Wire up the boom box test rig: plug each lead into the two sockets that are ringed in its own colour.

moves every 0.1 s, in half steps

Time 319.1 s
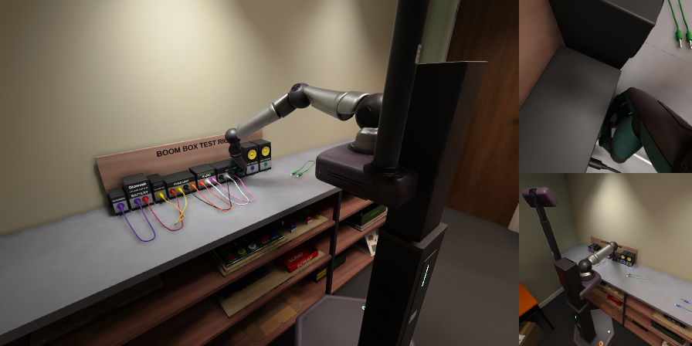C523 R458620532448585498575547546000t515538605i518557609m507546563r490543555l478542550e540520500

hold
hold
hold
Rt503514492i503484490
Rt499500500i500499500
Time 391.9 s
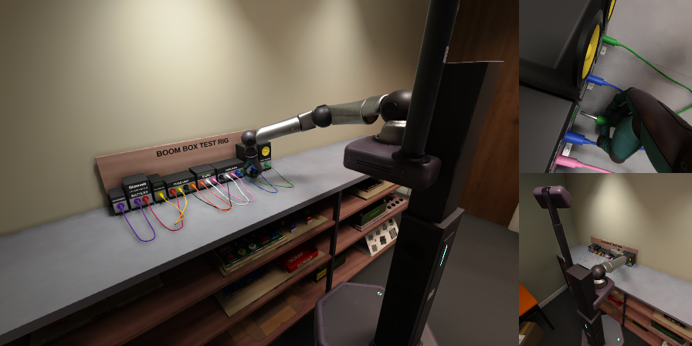C523 R478623533449586502578546542001t517536605i519558608m506546563r490544555l478542550e569544519

R489486493
hold
hold
hold
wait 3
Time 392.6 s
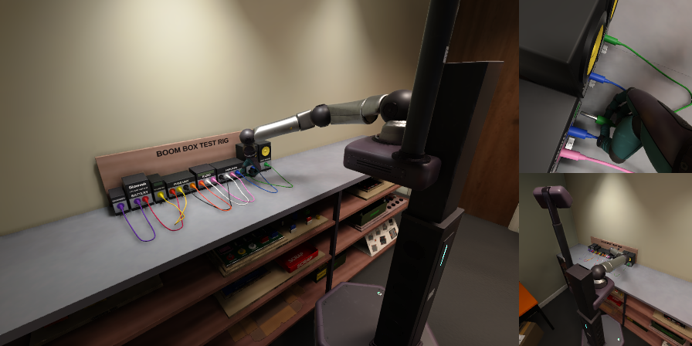C523 R476622533449586501578546542001t517536605i519558608m506546563r490544555l478542550e567544519

R504498501496496499500
R505496505495492497500
R504496507
R500496506
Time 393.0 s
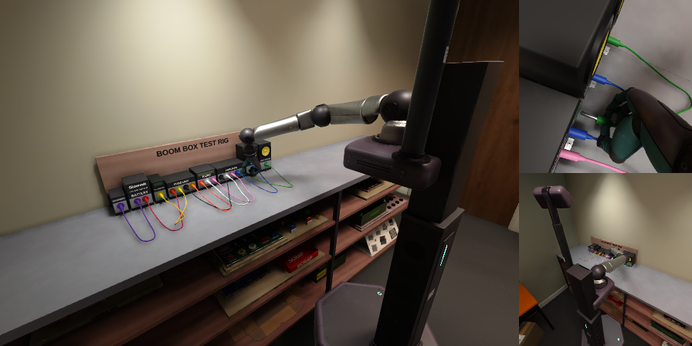C523 R477621533450587498578546543001t517536605i519558608m506546563r490544555l478542550e568544519

R498498506
R496498507
R496496514
R496494515498502499500
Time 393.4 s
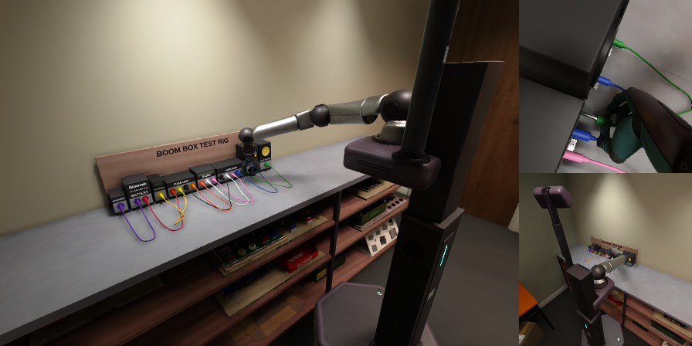C523 R476621535450587497578546543001t517536605i519558608m506546563r490544555l478542550e567543518

R493494517
R491496516
R492498514
R494498513500502500500t503515492i503484490
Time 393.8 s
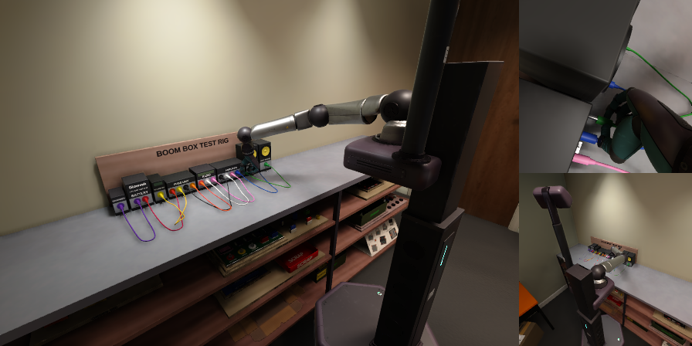C523 R474621537451587497578546542001t516536605i519558608m506546563r490544555l478542550e565543517

R494496515498506499500t504517491i503482488
R494496513496508499500t504520488i504479486
R495496511496510499500t505523485i506477483
R496496514496510499500t506525483i506475481
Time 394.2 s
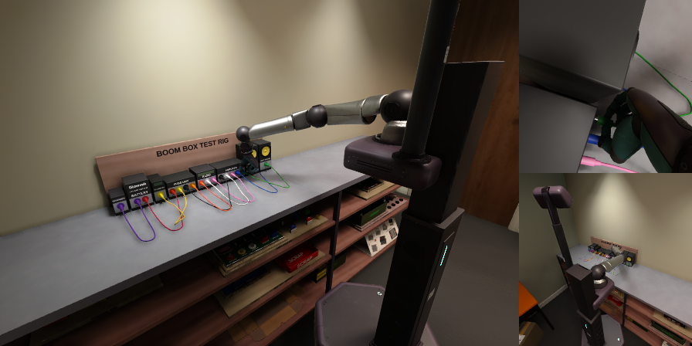C523 R473621538451587497580546538000t515536605i518557608m506546563r490544555l478542550e562544515

R494496515497510497500t506527480i506474478
R493496517
R493496519t508527481
R492496521500502500500i506473479
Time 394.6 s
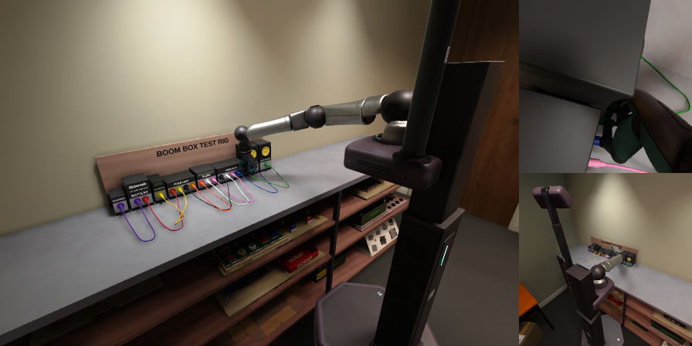C523 R472621540453588498582545534000t514537605i519558608m506546563r490544555l478542550e559544513

R493494519500502500500
R493494517500504500500
R493494517500504500500
R493494517500504500500
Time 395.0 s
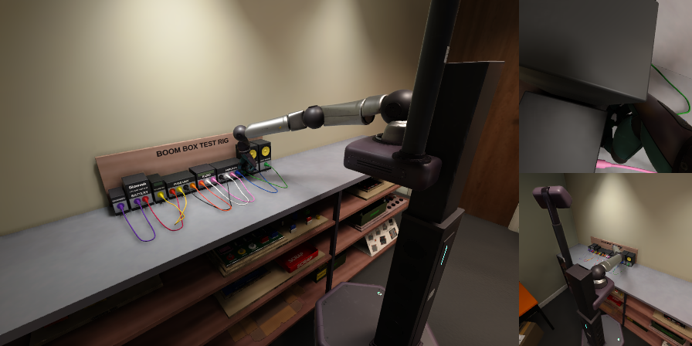C523 R471621541453588498583545533000t513537605i519558608m506546563r490544555l478542550e557544511

hold
hold
R500496508503492503500t509525482
R506498502507484506500
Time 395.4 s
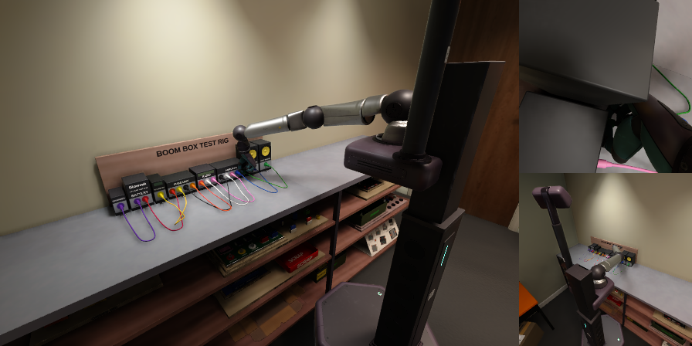C523 R471621541453588498583545534000t513538605i519558608m506546563r490544555l478542550e557544511

R507498498509482506500
R507498496507484504500
hold
hold
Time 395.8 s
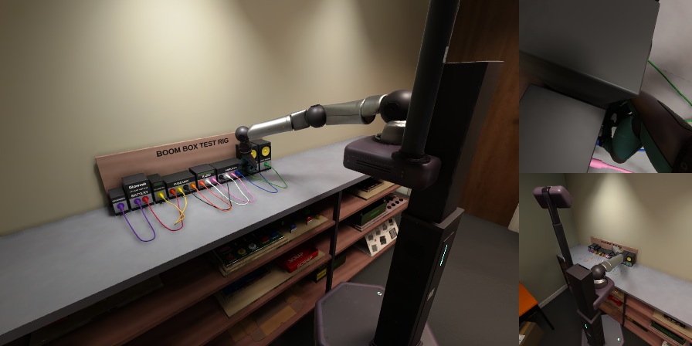C523 R471621541451587497579546542000t515537605i519558608m506546563r490544555l478542550e561543514

hold
R504498499
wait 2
Rt503514492i503484491
Rt499500500i500499500
Rt500498500i500502500
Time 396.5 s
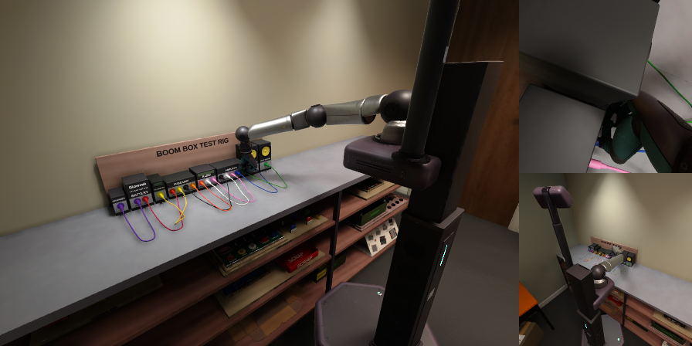C523 R472621541451587497578545542002t514535606i518558609m506546563r490544555l478542550e561543515

Rt500497500i500504500
Rt501494500i499506499m500499503r500499502l500499501
Rt502493501i499506499m500499506r500498506l500499503
Rt502496501i499503500r500498504l501498506
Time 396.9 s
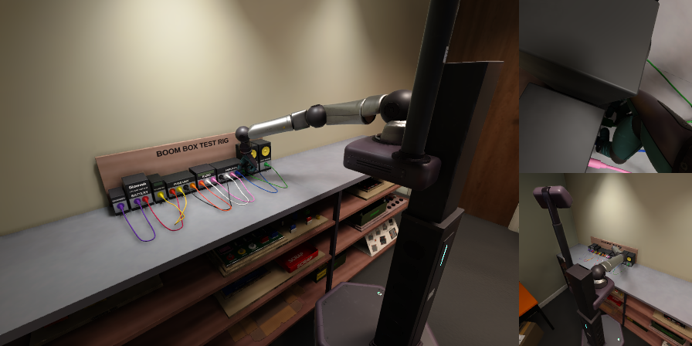C523 R472621541451587497578546542011t516529606i518565608m506544567r490542559l478541552e561543515

Rt502499500m500500506r500498506l501499504
Rt501501500m500500505r500500504l501498504
Rm500499505l501499503
R506492500m500500502r500500502
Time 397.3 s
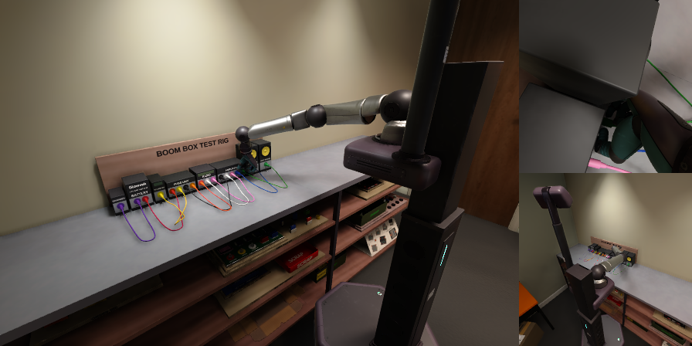C523 R472621541451587497578546542011t517529606i517565608m506544573r490541564l479539558e561543515

R510486501m500500502r500500502l500500502
R521470499502500501500m500500501
R535452495505500497500r500499501e533482525
R552434477511498491500r500499501l500500501e537466531
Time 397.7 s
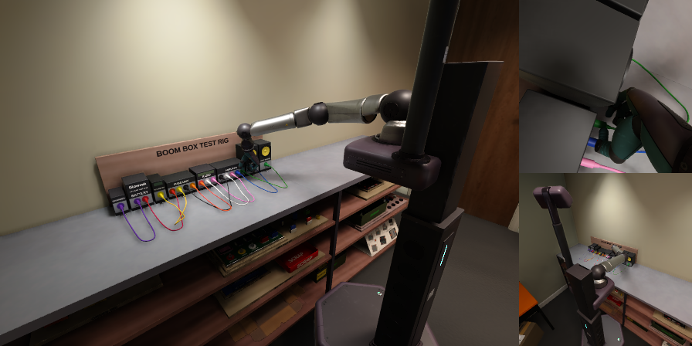C523 R475616540452587499579544543010t517529606i517565608m506544574r490541565l479539559e564541517

R565422451520496480500
R574416427526492474500
R577414413531492469500
R575414406533492470500
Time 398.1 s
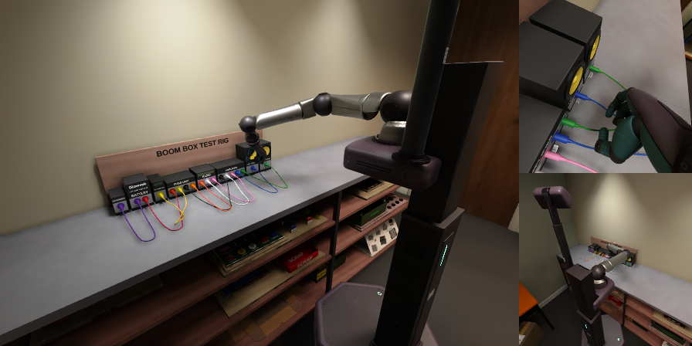C523 R487602529464593510582526551010t517529606i517565608m506544574r490540566l478539560e569532521

R572416403534490468500e474398481
R564424410531490471500e465382468
R553436427527492476500e463388461
R538456450519496484500e470420465
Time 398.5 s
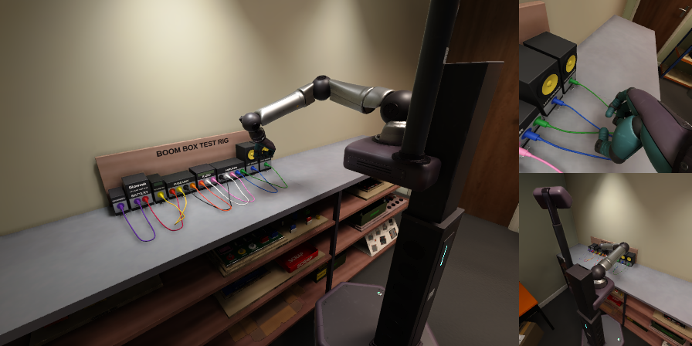C523 R498590516477594526581504559010t517529606i517565608m506544574r490540566l478539560e565514517

hold
R509490490
hold
hold
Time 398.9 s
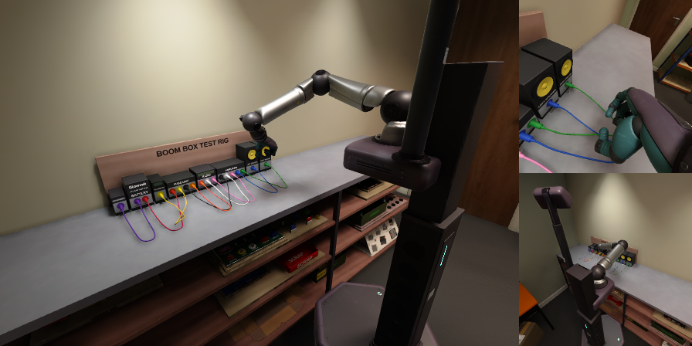C523 R499589514480594528581500559010t517529606i517565608m506544574r490540566l478539560e563509515

hold
hold
hold
hold
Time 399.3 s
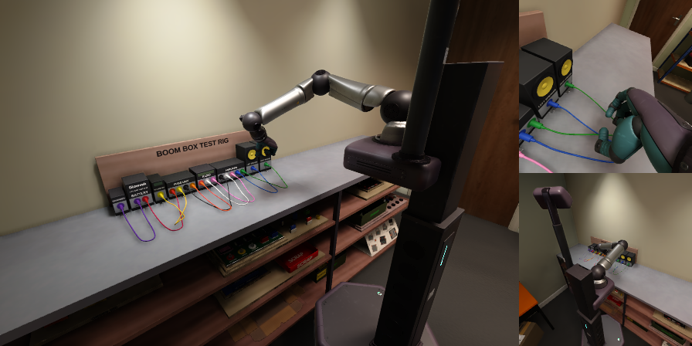C523 R499589514480594528581500559010t517529606i517565608m506544574r490540566l478539560e563509515

hold
hold
hold
hold
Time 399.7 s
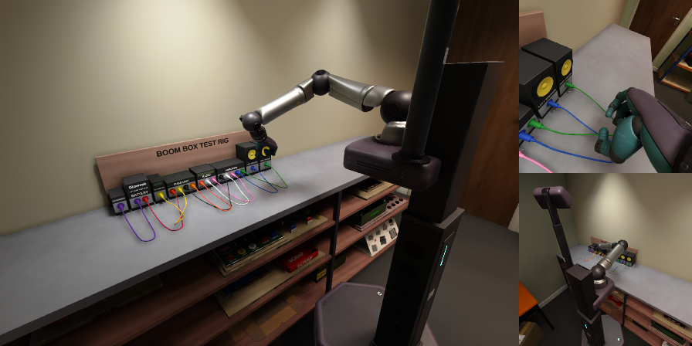C523 R499589514480594528581500559010t517529606i517565608m506544574r490540566l478539560e563509515

done
